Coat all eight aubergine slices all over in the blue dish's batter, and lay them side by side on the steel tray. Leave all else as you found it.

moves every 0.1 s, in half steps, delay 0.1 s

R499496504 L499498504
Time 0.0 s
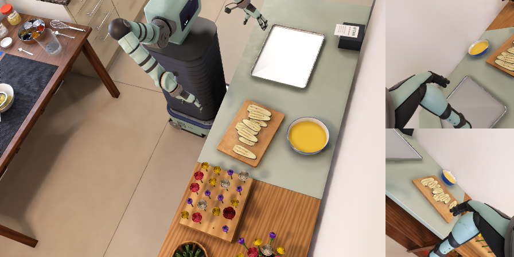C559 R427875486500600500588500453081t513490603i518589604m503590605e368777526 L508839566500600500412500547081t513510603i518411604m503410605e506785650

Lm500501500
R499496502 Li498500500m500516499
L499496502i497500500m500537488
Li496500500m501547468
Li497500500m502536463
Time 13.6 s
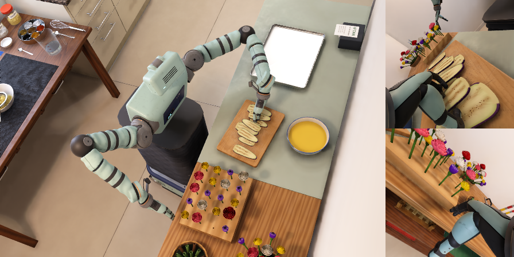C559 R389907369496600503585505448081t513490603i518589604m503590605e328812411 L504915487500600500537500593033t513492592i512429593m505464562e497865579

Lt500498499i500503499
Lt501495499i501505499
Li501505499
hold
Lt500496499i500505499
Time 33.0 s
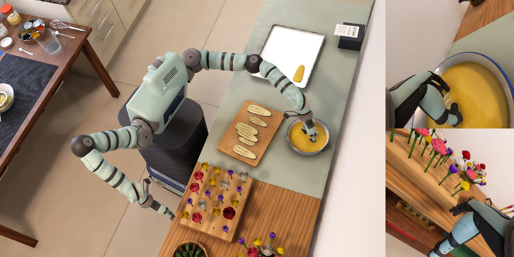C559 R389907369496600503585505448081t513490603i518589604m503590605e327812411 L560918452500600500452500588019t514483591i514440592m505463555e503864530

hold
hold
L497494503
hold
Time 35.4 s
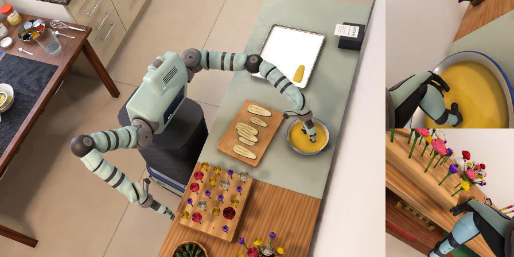C559 R389907369496600503585505448081t513490603i518589604m503590605e327812411 L560916452500600499452501588019t514483591i514440592m505463555e503864530

hold
L497494503
L497494503
L497494503
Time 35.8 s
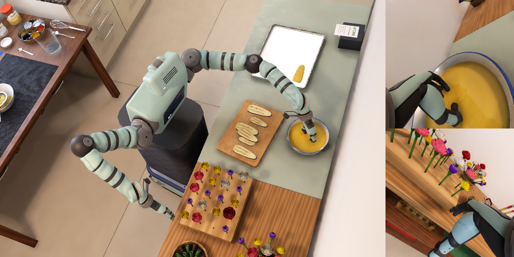C559 R389907369496600503585505448081t513490603i518589604m503590605e327812411 L560915452500600499452501588019t514483591i514440592m505463555e503863530

L497494503
L497494503
L497494503
L500494503
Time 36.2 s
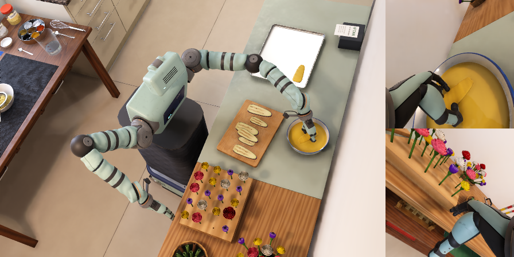C559 R389907369496600503585505448081t513490603i518589604m503590605e327812411 L560915452500600499452501588019t514483591i514440592m505463555e503863530

L500494503
L497494503
L496492502
hold
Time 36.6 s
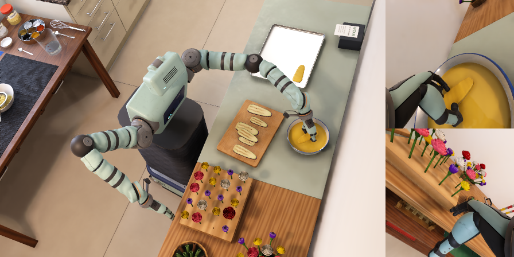C559 R389907369496600503585505448081t513490603i518589604m503590605e327812411 L560914452500600499452501588019t514483591i514440592m505463555e503863530

L497494503
hold
L497494503
L497494503
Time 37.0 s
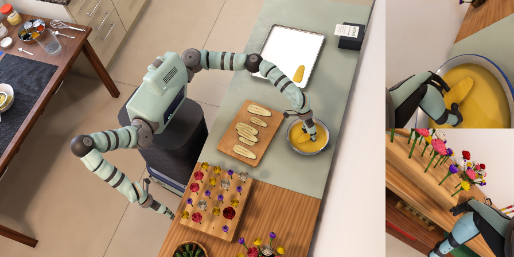C559 R389907369496600503585505448081t513490603i518589604m503590605e327812411 L560913452500600499452501588019t514483591i514440592m505463555e503862530

hold
hold
L497474503
L498450506
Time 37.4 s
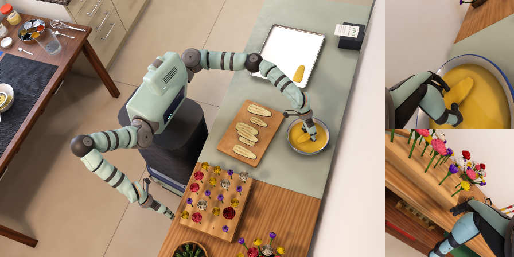C559 R389907369496600503585505448081t513490603i518589604m503590605e327812411 L560911452500600499452501588019t514483591i514440592m505463555e504861531

L496438520502496501500
L493438542502492501500
L492462574500488500500e503462576
L488488603500484500500
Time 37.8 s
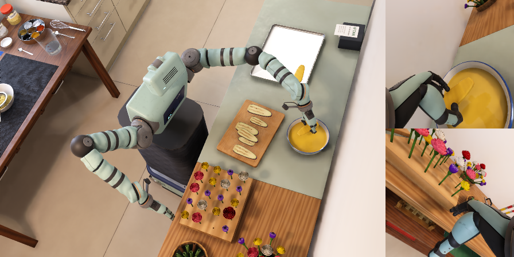C559 R389907369496600503585505448081t513490603i518589604m503590605e327812411 L559900461500600500447500585019t514483591i514440592m505463555e504853541

L488498616500480500500
L488502616502480501500
L488502613502480501500
L488502613500480503500
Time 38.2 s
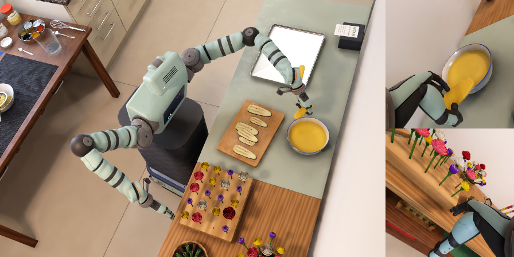C559 R389907369496600503585505448081t513490603i518589604m503590605e327812411 L557901486501600500435500576019t514483591i514441592m505463555e501848565

L486500615500480503500
L486500615500480500500
L489502614500480500500
L489502614502480501500
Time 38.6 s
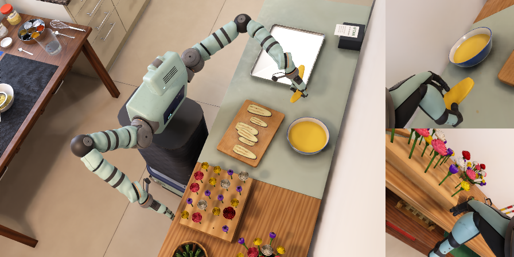C559 R389907369496600503585505448081t513490603i518589604m503590605e327812411 L554901511501600500424501565019t514483591i514441592m505463555e492846584

L488500613502480501500
L486500612502480501500
L487500610502480501500
L487504610502480501500
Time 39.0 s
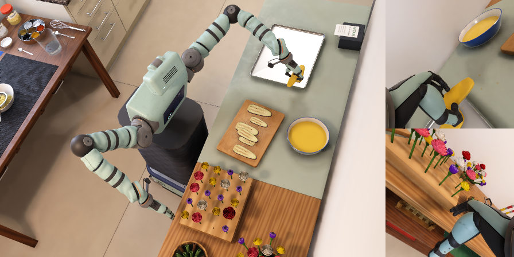C559 R389907369496600503585505448081t513490603i518589604m503590605e328812411 L552902536500600500415500552019t514483591i514441592m505463555e479844598

L490516602500482500500
L491532584500484500500
L493552552502490501500
L496564520
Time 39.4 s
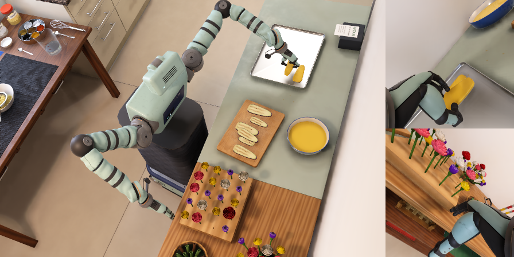C559 R389907369496600503585505448081t513490603i518589604m503590605e328812411 L550910554500600500409500542019t514483591i514441592m505463555e472843604

L499550504
L499530502
L497512500
hold
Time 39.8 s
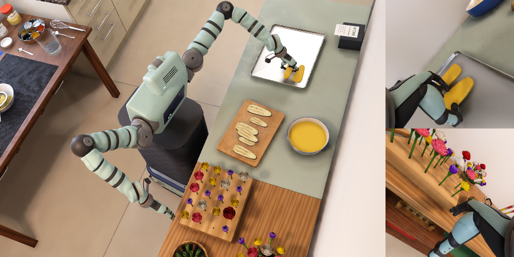C559 R389907369496600503585505448081t513490603i518589604m503590605e328812411 L550918554500600500409500542019t514483591i514441592m505463555e474844603

hold
hold
hold
hold
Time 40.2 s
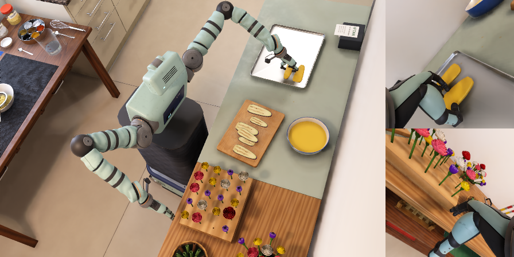C559 R389907369496600503585505448081t513490603i518589604m503590605e328812411 L550918554500600500409500542019t514483591i514441592m505463555e474844603

Lt500498499i500503499
Lt500500499i500501500
Lt500501500i500499500
Lt500502500i500498500
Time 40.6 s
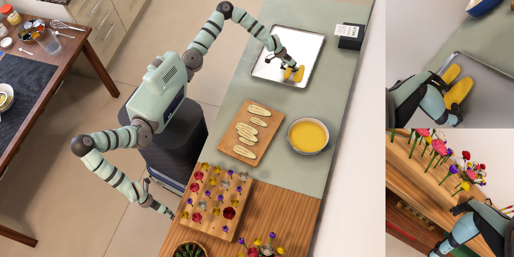C559 R389907369496600503585505448081t513490603i518589604m503590605e328812411 L550918554500600500409500542019t514483591i514440592m505463555e474844603

Lt500503500i500497500
Lt500504500i500496500
Li499495500m500500504
Lm500500505
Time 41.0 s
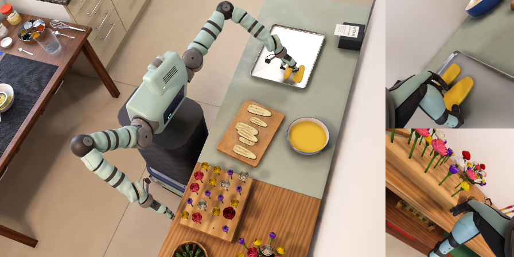C559 R389907369496600503585505448081t513490603i518589604m503590605e328812411 L550918554500600501409499542025t514487591i514436592m505463556e474844603

Lm500500505
Lm500500504
L499482502t499501500i500499500
L499458502498500499500
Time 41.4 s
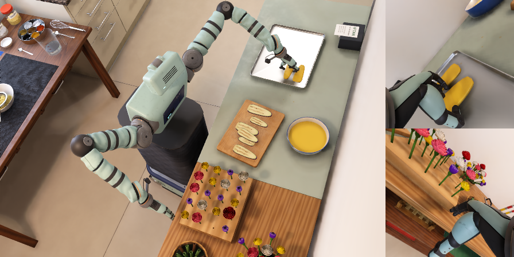C559 R389907369496600503585505448081t513490603i518589604m503590605e328812411 L550917554500600500409499542027t513488591i513434592m505463561e474844603

L492440491498504499500m500500501
L480436475500514500500
L470450458500524500500t500503501i500496501
L461474443500532500500
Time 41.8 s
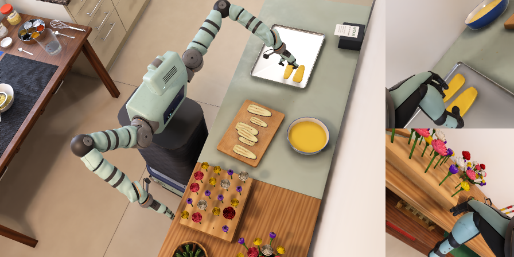C559 R389907369496600503585505448081t513490603i518589604m503590605e328812411 L547905549500600500414500551029t513489591i513433592m505463562e470842605

L457492437500536500500t500503501
L457498437499536502500
L455498438499536502500
L454498437499536502500
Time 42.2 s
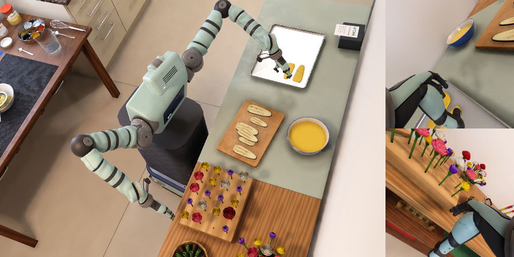C559 R389907369496600503585505448081t513490603i518589604m503590605e328812411 L537905535500600500431500572033t513492592i513430593m505463562e472842604

L454496437497538500500
L457496437498538499500
L457498437500536500500
L454498437499536502500e529500472
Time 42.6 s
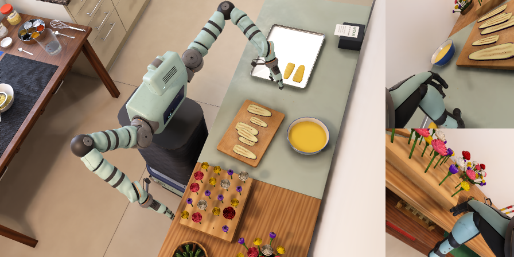C559 R389907369496600503585505448081t513490603i518589604m503590605e328812411 L528905521501600500454500589033t513492592i513430593m505463562e477843600

L454498437499536502500
L455496435500536500500
L455498438500536500500
L455496438500536500500
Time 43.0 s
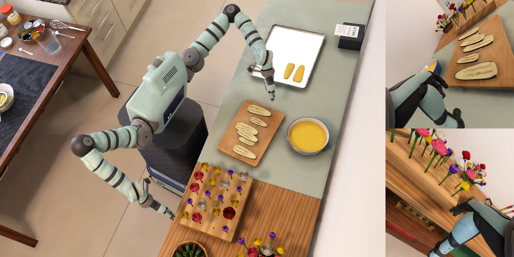C559 R389907369496600503585505448081t513490603i518589604m503590605e328812411 L518905507500600500480500598033t513492592i513430593m505463562e484843594

L457496437499536502500
L457498437499538502500
L457498437499536502500
L454496437500536500500
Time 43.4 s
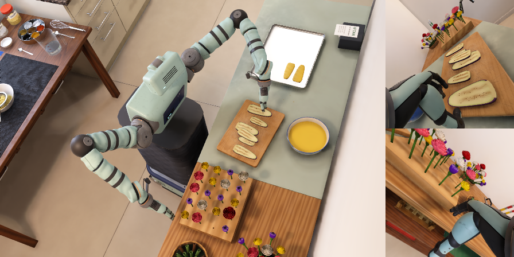C559 R389907369496600503585505448081t513490603i518589604m503590605e328812411 L509905492500600500509500600033t513492592i513430593m505463562e492845584

L454496437498536499500
L455496438497536500500
L455498438499536502500e530508431
L455498438500536500500
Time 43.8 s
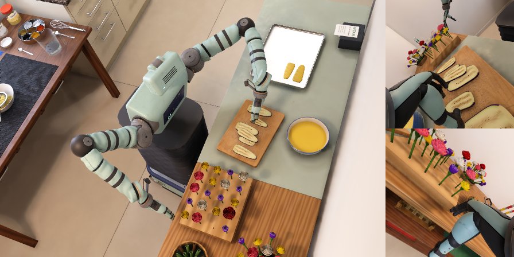C559 R389907369496600503585505448081t513490603i518589604m503590605e328811411 L499905478500600500536500593033t513492592i513430593m505463562e499847570

L455498438500536500500
L455498438499536502500
L463506448497530500500
L475520465498522499500
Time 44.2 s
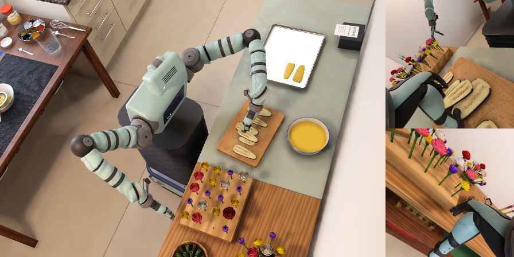C559 R389907369496600503585505448081t513490603i518589604m503590605e328811411 L490906465500600500559500581033t513492592i513430593m505463562e503850554

L484522481500512500500
hold
hold
hold
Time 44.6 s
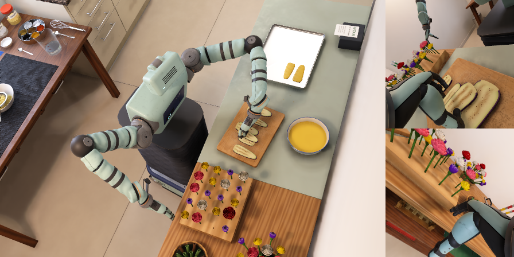C559 R389907369496600503585505448081t513490603i518589604m503590605e328811411 L488909462499600500563500577033t513492592i513430593m505463562e504853550

hold
L499512502498502499500
L499526502e502510494
L500528503
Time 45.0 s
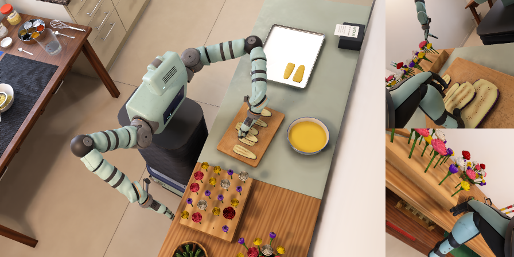C559 R389907369496600503585505448081t513490603i518589604m503590605e328811411 L488912462500600500564500577033t513492592i513430593m505463562e504854550

L500524503
L499514504
hold
hold
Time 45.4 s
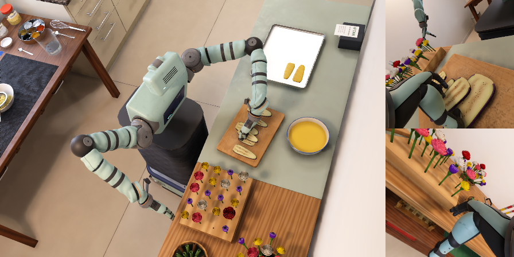C559 R389907369496600503585505448081t513490603i518589604m503590605e327812411 L488915462500600499564500577033t513492592i513429593m505463562e504856550

Lt501497499i500503499
Lt501495499i500505499
hold
L499498502t500496499i500504499
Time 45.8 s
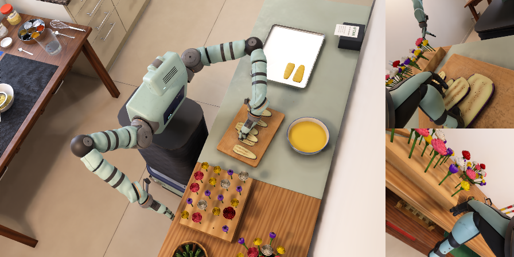C559 R389907369496600503585505448081t513490603i518589604m503590605e328812411 L488916462500600500564500577027t513488591i513433592m505463562e504856550

Lt500495500i500505500
Lt500496500i500505500
Lt500498500i500502500
Lt500500499m500500499
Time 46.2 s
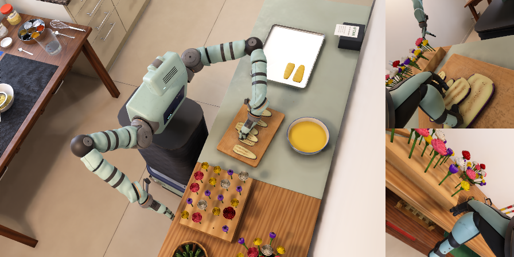C559 R389907369496600503585505448081t513490603i518589604m503590605e328812411 L488916462500600500564500577023t513485591i513437592m505463562e504856550

L499496502t500498499i500503499m500500497
L499488502
L503478503t501496500i501504499m500500497
L521470500500490500500i501504499m500500497
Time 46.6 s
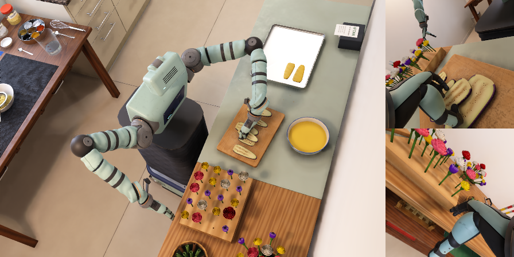C559 R389907369496600503585505448081t513490603i518589604m503590605e328812411 L488914462500600500564500577022t513485590i514438591m505463559e504855550

L542468494500478500500
L559466492500470500500t500496499i500504499m500500497
L566464493500466500500i500504499
L567466492498466499500m500500498
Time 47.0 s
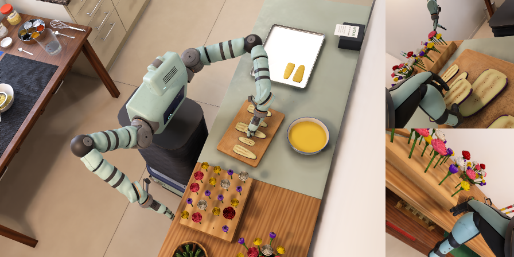C559 R389907369496600503585505448081t513490603i518589604m503590605e328812411 L500907460500600500547500588021t514484591i514438591m505463556e504851551

L570472492498466499500t500496499m500499498e497480495
L573480491500464500500e498482487
L574486490501462498500e499492486
L574494490500460497500e500498484
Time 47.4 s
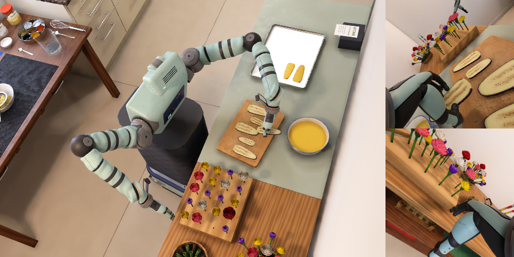C559 R389907369496600503585505448081t513490603i518589604m503590605e328812411 L517902458500600500521500598021t514484591i514438591m505462554e503848549

L576498491498460499500e502500476
L576496491498462499500
L577496490500462497500
L576498488501462498500
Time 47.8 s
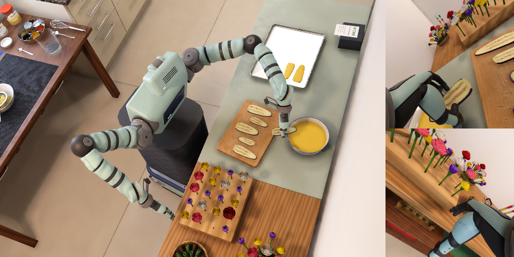C559 R389907369496600503585505448081t513490603i518589604m503590605e328812411 L534902455500600500491500600021t514484591i514438591m505462554e503848544

L574500490501460498500
L576498491500460497500
L574496490500462497500
L562498492500468497500
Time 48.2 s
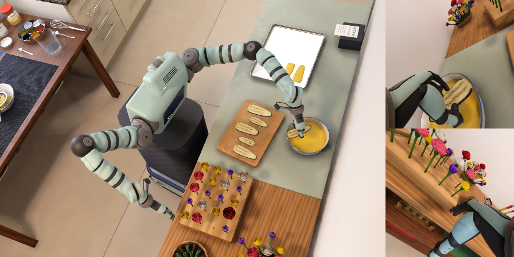C559 R389907369496600503585505448081t513490603i518589604m503590605e328812411 L551902453500600500463499593021t514484591i514438591m505462554e503849535

L545498494500476497500
L524498497
L504498501498496499500
L497498503
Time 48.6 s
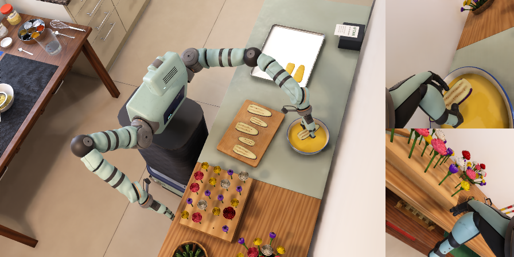C559 R389907369496600503585505448081t513490603i518589604m503590605e327812411 L557902451500600500452500588021t514484591i514438591m505462554e502851530

hold
L499502502
L497524500e499510489
L496548502
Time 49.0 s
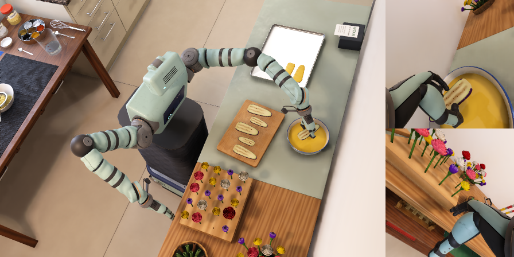C559 R389907369496600503585505448081t513490603i518589604m503590605e328811411 L557905451500600500452500588021t514484591i514438591m505462554e502851530

L496558502
L496560502
L496544502
L497526503
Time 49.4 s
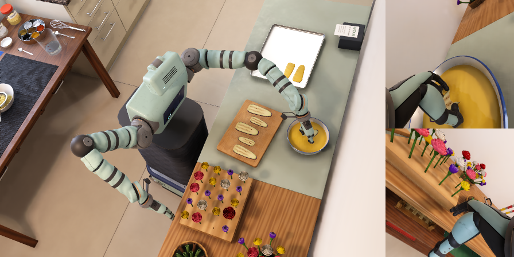C559 R389907369496600503585505448081t513490603i518589604m503590605e328811411 L557917451500600500452500588021t514484591i514438591m505462554e503857529

L497510503
hold
L497494503
hold
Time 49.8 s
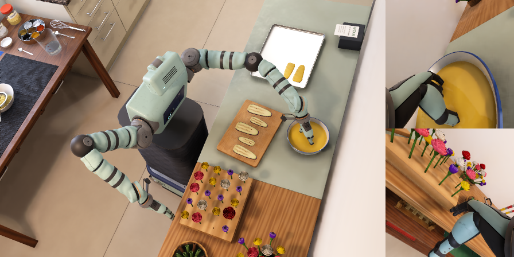C559 R389907369496600503585505448081t513490603i518589604m503590605e328811411 L557919451500600500452500588021t514484591i514438591m505462554e503858529

L497494503
L499492502
L499492502
L497492503
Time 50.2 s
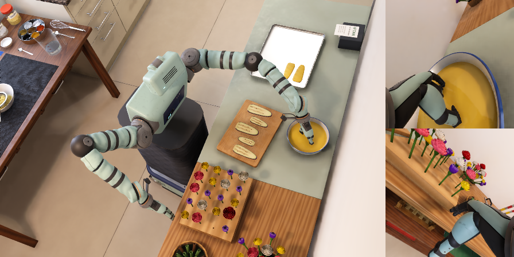C559 R389907369496600503585505448081t513490603i518589604m503590605e328811411 L557918451500600500452500588021t514484591i514438591m505462554e503858529

hold
L497494503
L499494502
L499492502
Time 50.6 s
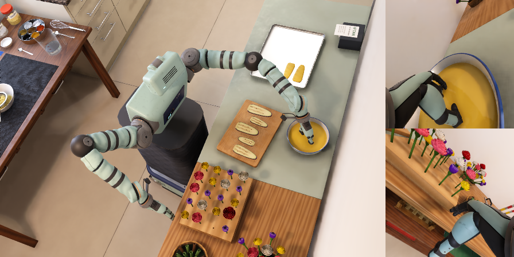C559 R389907369496600503585505448081t513490603i518589604m503590605e328811411 L557917451500600500452500588021t514484591i514438591m505462554e503858529

hold
L497494503
L497494503
L497492503
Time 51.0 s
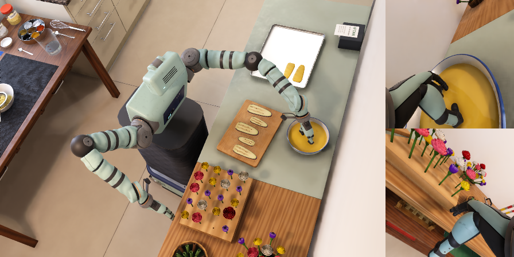C559 R389907369496600503585505448081t513490603i518589604m503590605e328811411 L557917451500600500452500588021t514484591i514438591m505462554e503857529

hold
L497494503
L497494503
L497494503
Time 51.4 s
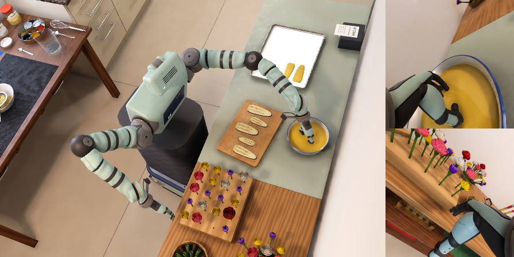C559 R389907369496600503585505448081t513490603i518589604m503590605e328811411 L557916451500600500452500588021t514484591i514438591m505462554e503857529

L499494502
L499492502
hold
L497494503
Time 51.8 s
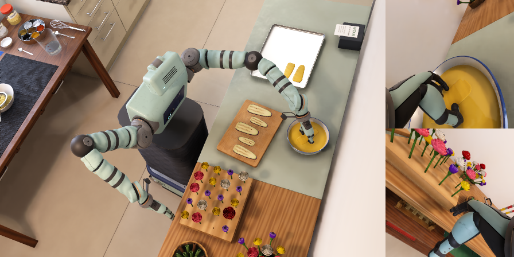C559 R389907369496600503585505448081t513490603i518589604m503590605e328811411 L557915451500600500452500588021t514484591i514438591m505462554e503857529

L497494503
L497492503
hold
L497494503
